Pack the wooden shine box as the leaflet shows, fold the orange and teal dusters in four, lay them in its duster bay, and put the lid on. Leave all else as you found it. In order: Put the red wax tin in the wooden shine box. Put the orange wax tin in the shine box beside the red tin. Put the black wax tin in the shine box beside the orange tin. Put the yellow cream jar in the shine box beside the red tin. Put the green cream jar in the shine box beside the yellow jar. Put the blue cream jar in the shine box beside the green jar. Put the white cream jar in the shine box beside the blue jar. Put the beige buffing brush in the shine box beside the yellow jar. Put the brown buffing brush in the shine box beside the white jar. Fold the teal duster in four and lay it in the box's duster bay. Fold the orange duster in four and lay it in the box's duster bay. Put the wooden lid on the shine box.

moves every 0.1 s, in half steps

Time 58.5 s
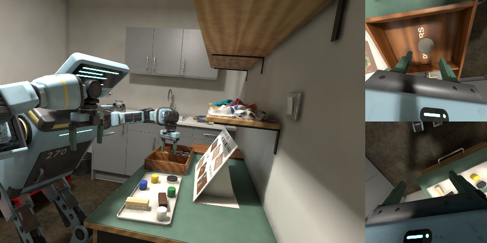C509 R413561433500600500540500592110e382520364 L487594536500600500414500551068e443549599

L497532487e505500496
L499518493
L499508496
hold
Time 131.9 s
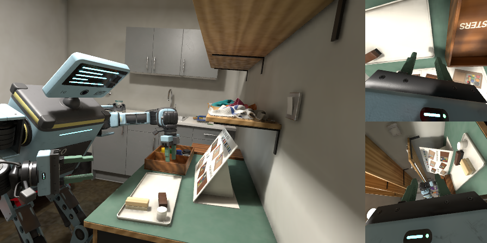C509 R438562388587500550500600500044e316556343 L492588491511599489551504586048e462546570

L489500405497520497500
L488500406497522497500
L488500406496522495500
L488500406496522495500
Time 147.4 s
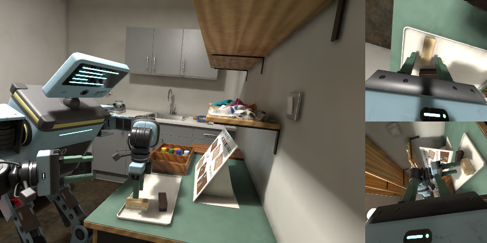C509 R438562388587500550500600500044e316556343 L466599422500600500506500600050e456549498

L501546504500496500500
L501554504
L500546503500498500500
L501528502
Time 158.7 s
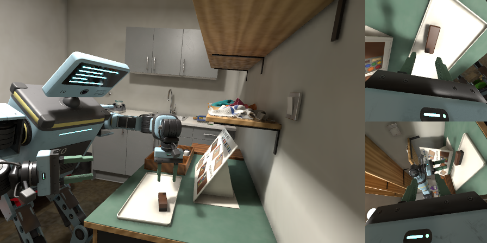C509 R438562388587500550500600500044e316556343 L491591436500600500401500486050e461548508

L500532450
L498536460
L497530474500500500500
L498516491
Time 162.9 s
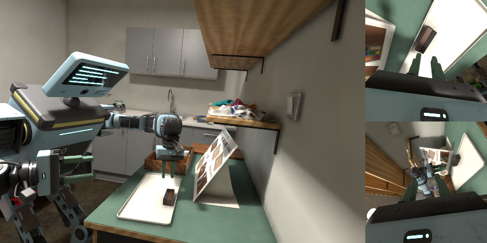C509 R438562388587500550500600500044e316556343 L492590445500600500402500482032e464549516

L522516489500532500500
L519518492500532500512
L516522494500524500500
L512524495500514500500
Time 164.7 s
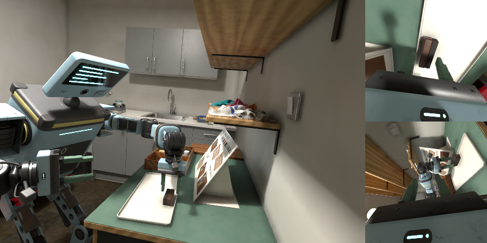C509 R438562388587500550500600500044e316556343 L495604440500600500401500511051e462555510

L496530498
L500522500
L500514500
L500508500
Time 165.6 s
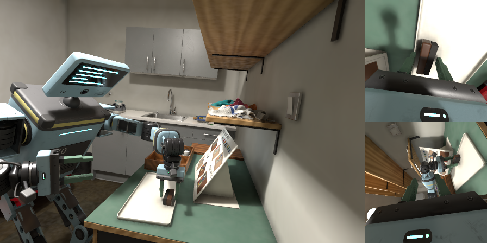C509 R438562388587500550500600500044e316556343 L495609440500600500401500511049e462557510

L500500500500500500460
L500500500500500500466
hold
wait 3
R509506514500494500500 L500490500
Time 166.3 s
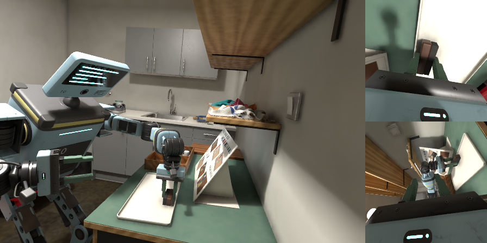C509 R438562388587500550500600500044e316556343 L495609440500600500401500511033e462557510

R517512530500488500504 L500478500
R528520550500484500500 L497460503
R535524562500480500500 L492450506
R539526566500480500500 L488450510500502500500
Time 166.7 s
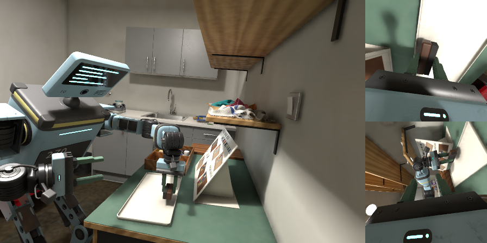C509 R444566398581500559500600500048e327559341 L494602441500600500401500511033e462554511

R538526565500480500500 L483460514500506500500
R537528563500478500500 L480466517500516500500
R535526562500478500503 L475470520500524500500
R537526563500478500500 L471470524500526500500
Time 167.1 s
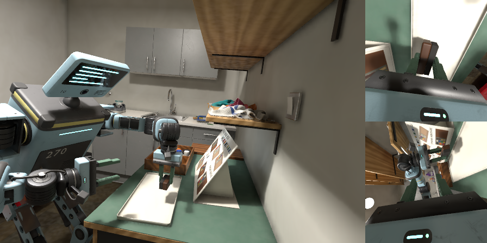C509 R452572412570499571500600500051e343563342 L490594444501600500402501522033e464551517

R538528565500480500500 L466466528501526502500
R539528566500480500500e581510519 L465464529501526502500
R537528563498480501500 L465466529500524503500
R533522559500484500500 L468468527500522503500e504476533
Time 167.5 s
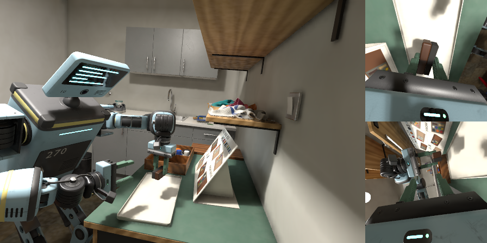C509 R460578426558500581500600500051e361566346 L482587450500600500408500540033e466548524

R529520551500486500500 L472472523500518500500e503470526
R522516536500488500500 L479478515500514500500e501476520
R515512524498492501500 L486488511501510502500
R509502514 L494488505
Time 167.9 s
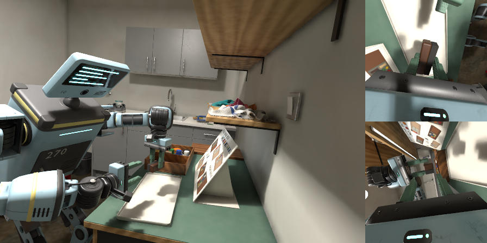C509 R465581434551500586500600500051e371567350 L478582454500600500413500550033e466543529

hold
hold
hold
hold
R509502511
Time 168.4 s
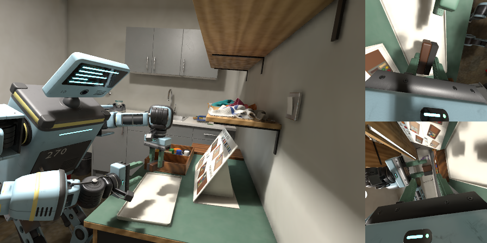C509 R465582435551500586500600500051e372567351 L477582454500600500414500550033e466543529

R518504524500500500497
R527506542
R533506553
R533502553
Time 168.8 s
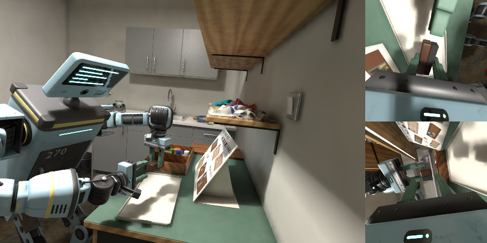C509 R471583443550500586500600500048e379570355 L477582454500600500414500550033e466543529

R528500547
R521500535
R513500525
R507500512
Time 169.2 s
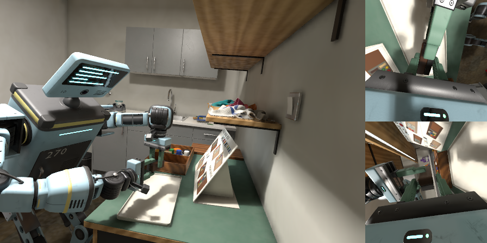C509 R476583451550500586500600500048e385571360 L477582454500600500414500550033e466543529

hold
hold
hold
R500500500500500500460
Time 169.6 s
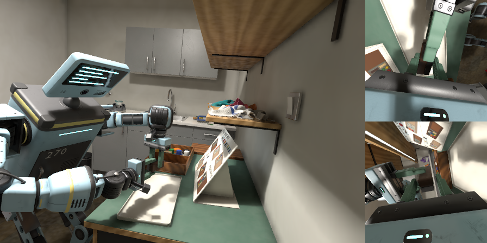C509 R476583451551500586500600500047e386571360 L477582454500600500414500550033e466543529

R500500500500500500460
R500500500500500500460
hold
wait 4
L500502500500500500529
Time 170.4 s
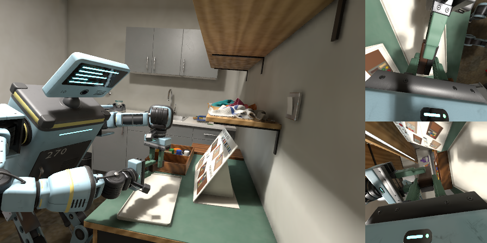C509 R476583451551500586500600500031e386571360 L477582454500600500414500550033e466543529

hold
hold
hold
hold
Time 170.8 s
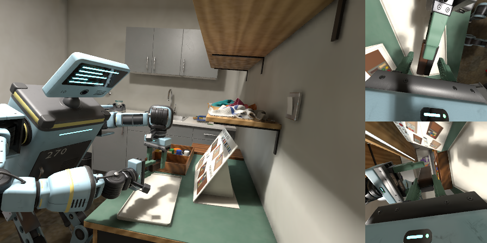C509 R476583451551500586500600500031e386571360 L477582454500600500414500550062e466543529

hold
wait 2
R500500500493500485500 L500490500
R500500500482500468500 L500480500
R500500500470500445500 L499476498
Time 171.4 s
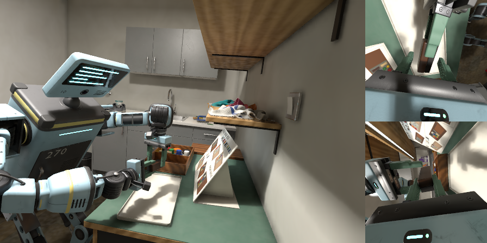C509 R476583451550500586516598491031e386572361 L477579454500600500414500550062e466542529

R500498500456500422500 L499478498e496474498
R500500500449500410500 L500484500e495472504
R500498500448500408500e494524505 L501490502e497482503
R500500500448502408500 Le500496503
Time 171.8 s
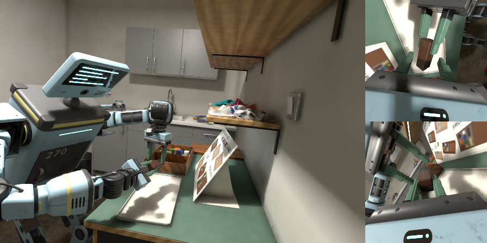C509 R476583451550500586570558459031e384578362 L477576454500600500414500550062e466538529

R500498500449502410500
R500500500456500422500
R500500500466500440500
R500498500481500464500
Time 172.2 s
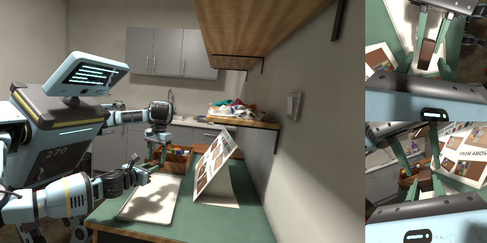C509 R476583451551500586586502449031e383583363 L477576454500600500414500550062e466538529

hold
R500500500
hold
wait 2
L500506500500500500496
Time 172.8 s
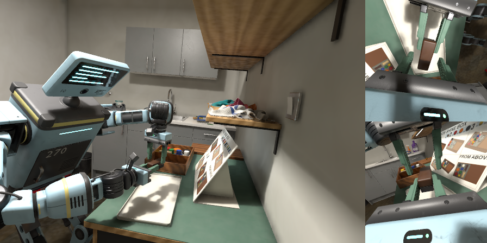C509 R476583451550500586586500450031e383584364 L477576454500600500414500550062e466538529

L500512500500500500487
L500518500
L500522500500500500497
L500520500
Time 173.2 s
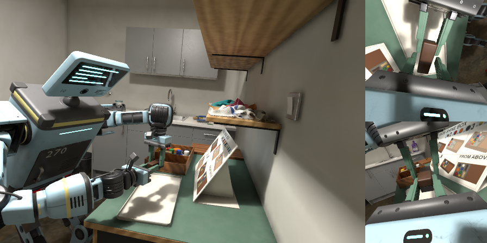C509 R476583451550500586586500450031e383584364 L477580454500600500414500550046e466539529

L500512500
L500504500
L500502500
hold
hold
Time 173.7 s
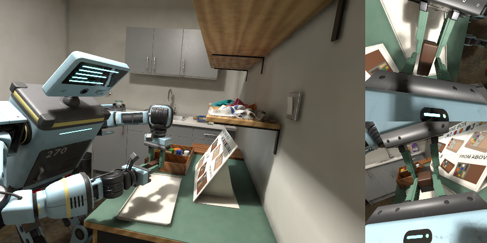C509 R476583451550500586586500450031e383584364 L477582454500600500414500550046e466540530

L500500500500500500460
L500500500500500500460
L500500500500500500463
hold
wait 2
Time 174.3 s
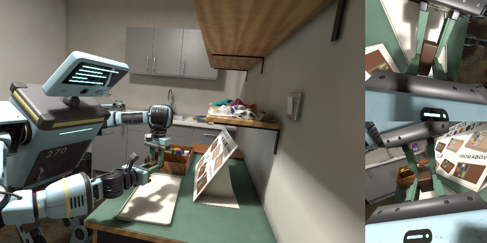C509 R476583451550500586586500450031e383584364 L477582454500600500414500550031e466540530

R500500500500500500517
hold
hold
hold
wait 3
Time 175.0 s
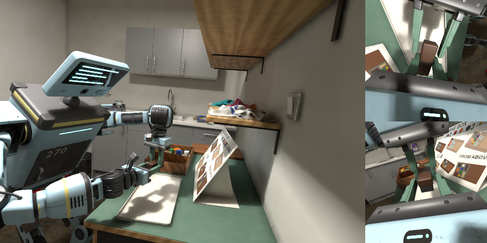C509 R476583451550500586586500450048e383584364 L477582454500600500414500550031e466540530

Re498518504
R500498500e496532511
Re493538516
Re492538519
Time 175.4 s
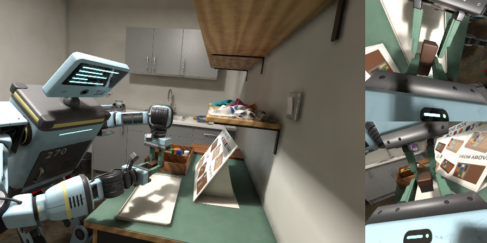C509 R476583451550500586586500450048e382590366 L478581454500600500414500550031e466541530

Re492540522
Re493542526
Re494544531
R500500500e494546534
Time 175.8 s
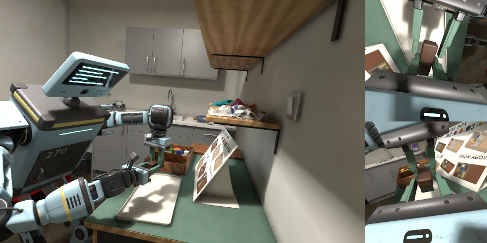C509 R476583451550500586586500450048e381599371 L477582454500600500414500550031e466541530

Re495544538
R500498500e494544544
R498500494e492540538
R488502479e482524512
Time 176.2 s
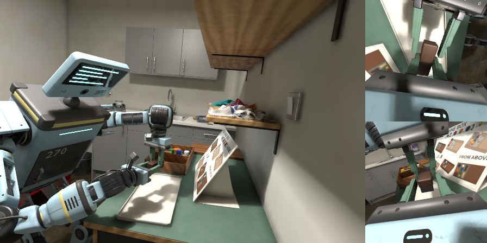C509 R476583451550500586586500450048e379608380 L477582454500600500414500550031e466541530

R477500459
R463496437
R457496426500502500500 L500500500
R465494436497510505500
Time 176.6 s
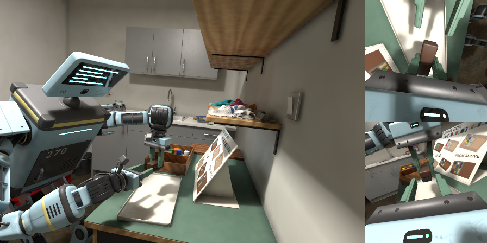C509 R469582439551500586586500449048e371609374 L477582454500600500414500550031e466541530

R474494449493518511500
R476492455489524515500
R475490454488526517500
R472486448488528517500
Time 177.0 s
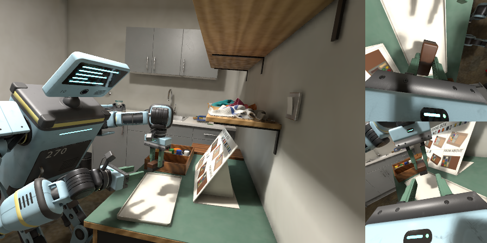C509 R463581428564512576576504435048e361601361 L478581454500600500414500550031e466541530

R471488443488528517500
R469486440488528517500
R467488441488528517500
R467488441488528517500
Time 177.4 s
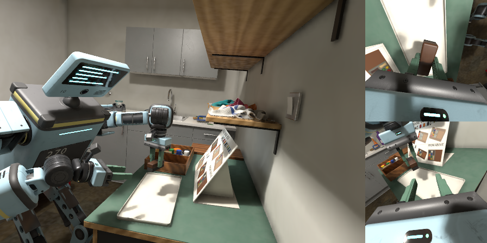C509 R456578415576527559560506420048e350590351 L478581454500600500414500550031e466541530

R469488440488530520500
R467488439488530520500
R466486440488528517500
R466488440488528517500
